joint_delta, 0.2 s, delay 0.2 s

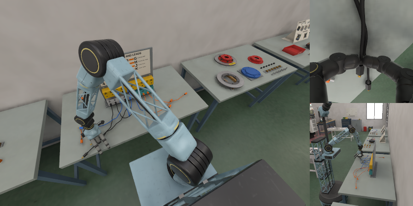R joints -24 52 22 108 -17 24 -152, 505 445 23, -11 13 -98, -90 -42 5, 2, tips 0 -14 157, 30 119 162, 0 11 159, -30 117 163. Torso joints 620. Base. Camera 9 173 915, 57 -26 -78, -41 -91 0

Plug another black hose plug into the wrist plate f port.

R505488507503502510501498t500505498i500491506m500493497r500496503 B500500500
